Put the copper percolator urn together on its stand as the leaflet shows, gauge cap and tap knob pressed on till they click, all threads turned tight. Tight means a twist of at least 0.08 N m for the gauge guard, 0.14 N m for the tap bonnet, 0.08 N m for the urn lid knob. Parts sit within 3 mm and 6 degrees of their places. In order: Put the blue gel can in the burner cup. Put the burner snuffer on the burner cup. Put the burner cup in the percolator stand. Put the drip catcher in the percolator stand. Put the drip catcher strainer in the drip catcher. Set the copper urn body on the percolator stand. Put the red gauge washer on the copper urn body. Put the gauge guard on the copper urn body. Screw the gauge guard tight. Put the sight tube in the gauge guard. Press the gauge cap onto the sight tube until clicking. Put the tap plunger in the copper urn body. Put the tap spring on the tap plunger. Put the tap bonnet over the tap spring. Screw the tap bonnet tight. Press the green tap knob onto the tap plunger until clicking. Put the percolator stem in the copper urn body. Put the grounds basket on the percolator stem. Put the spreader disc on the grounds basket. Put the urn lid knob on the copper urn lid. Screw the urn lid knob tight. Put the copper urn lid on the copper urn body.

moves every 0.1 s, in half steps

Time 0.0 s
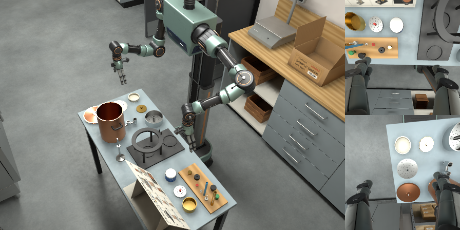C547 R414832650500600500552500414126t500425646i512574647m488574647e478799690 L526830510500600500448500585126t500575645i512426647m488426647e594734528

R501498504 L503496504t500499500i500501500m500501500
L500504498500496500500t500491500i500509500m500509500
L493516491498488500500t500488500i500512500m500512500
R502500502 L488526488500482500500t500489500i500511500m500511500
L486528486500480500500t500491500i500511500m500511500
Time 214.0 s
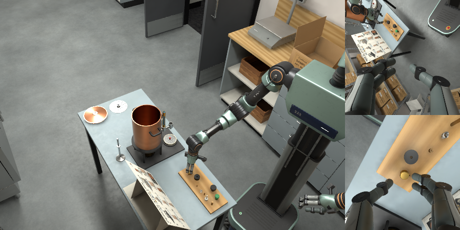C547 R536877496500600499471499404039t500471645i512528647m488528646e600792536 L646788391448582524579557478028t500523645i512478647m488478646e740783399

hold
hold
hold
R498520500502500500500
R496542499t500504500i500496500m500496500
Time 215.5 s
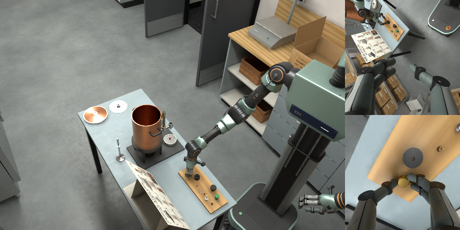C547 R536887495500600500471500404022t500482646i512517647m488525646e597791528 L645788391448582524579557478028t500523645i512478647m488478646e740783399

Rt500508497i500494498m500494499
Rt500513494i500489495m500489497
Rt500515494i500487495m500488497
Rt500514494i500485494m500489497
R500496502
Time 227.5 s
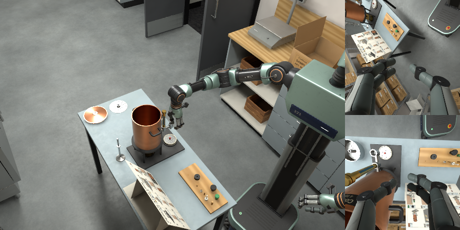C547 R511815523500600501562501422020t500481645i512518646m488518646e578763566 L645788391448582524579557478028t500523645i512478647m488478646e739783399

R557554415500492500500t500499501i500501501m500501501
R555556416498492500500t500499501i500500501
R553556418498492500500i500501501
R553556420500492500500m500501500
R555558417500490500500
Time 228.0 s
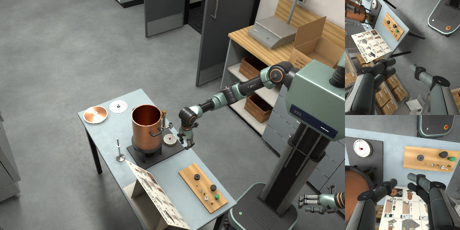C547 R525831500500600501568501427021t500480646i512518647m488518647e587781550 L645788391448582524579557478028t500523645i512478647m488478646e739783399

R553558418500490500500
R553560418500492500500
R553560418498492500500
R553558420498492500500
R552558422500492500500
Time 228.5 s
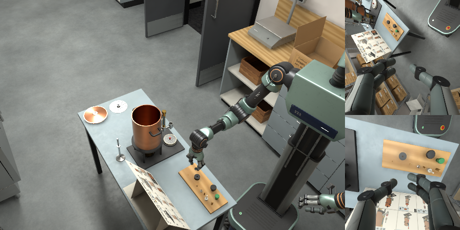C547 R540847477500600500574500432021t500480646i512518647m488519647e601793529 L645788391448582524579557478028t500523645i512478647m488478646e740783399

R551560420500492500500
R553562418498492500500
R553558420498492502500
R550556424500492502500
R542546438500494500500
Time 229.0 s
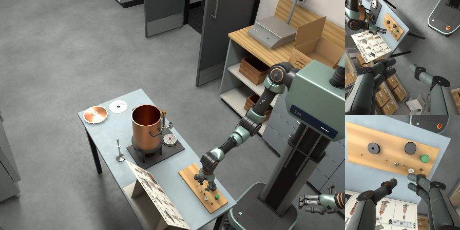C547 R553864455500600500579500438021t500480646i512518647m488519647e611794509 L646788391448582524579557478028t500523645i512478647m488478646e740783399

R530530457498496500500
R515516480
hold
hold
hold
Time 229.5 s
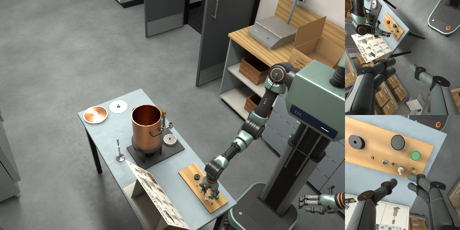C547 R557869449500600500580500440021t500480646i512518647m488519647e613793504 L646788391448582524579557478028t500523645i512478647m488478646e740783399

R501498504500498500500
hold
R498510502500500500500
R497532505
R495544507t500502500i500498500m500499500
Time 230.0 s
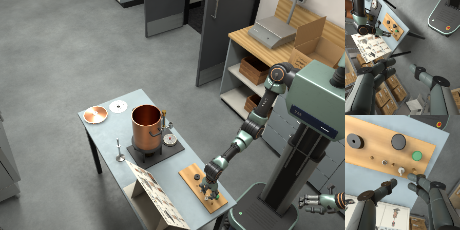C547 R557872449500600500580500440021t500480646i512518647m488519647e612792503 L646788391448582524579557478028t500523645i512478647m488478646e740783399

R499546506t500505499i500496499m500497499
R500532502500500500500t500505500i500494500m500495500
R502516502t500505500i500495500m500495500
Rt500504500i500495500
Rt500505500i500495500m500495500
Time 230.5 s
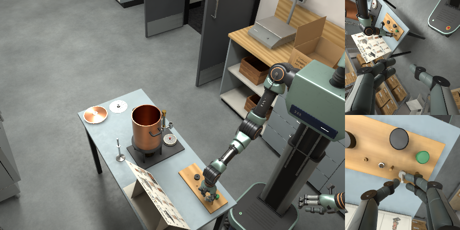C547 R556880450500600500580500440010t500486645i512513647m488514647e609791502 L645788391448582524579557478028t500523645i512478647m488478646e740783399

Rt500505500i500495500m500495500
R500498502t500504500i500495500m500495500
Rt500505500i500495500m500495500
Rt500501500i500498500m500495500
Rt500501499i500498499m500499499
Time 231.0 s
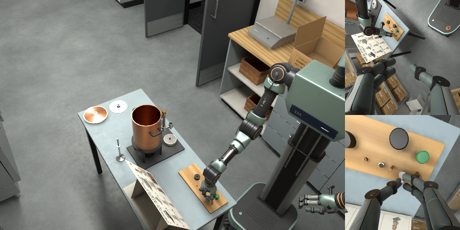C547 R556879450500600500580500440000t500491646i512508647m488507647e609791501 L646788391448582524579557478028t500523645i512478647m488478646e740783399

Rt500504498i500495498m500498499
Ri500496498
Ri500496498
Ri500495498
hold
hold
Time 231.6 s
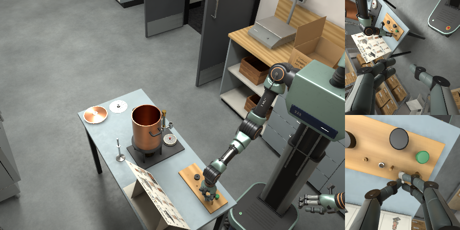C547 R556880450500600500580500440000t500492645i512508647m488505646e609791502 L646788391448582524579557478028t500523645i512478647m488478646e740783399

R499498504
hold
hold
hold
R499476504
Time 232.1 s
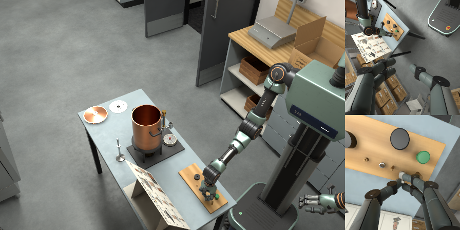C547 R556880450500600500580500440000t500492645i512508647m488505646e609791502 L646788391448582524579557478028t500523645i512478647m488478646e740783399

R495452509500502500500
R483436523498506500500
R471430540496508499500
R464432560498508498500
R460440574500510500500
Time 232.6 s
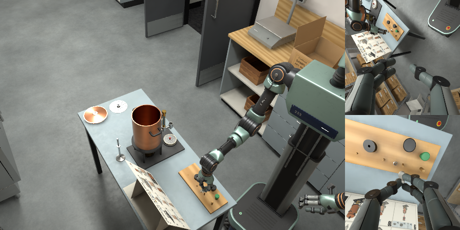C547 R550864458500600498577499436000t500492645i512507647m488505646e609794511 L646788391448582524579557478028t500523645i512478647m488478646e740783399

R459452583500510500500
R460456586502508498500
R460460590502506498500
R461462592502508500500
R463466592500508500500
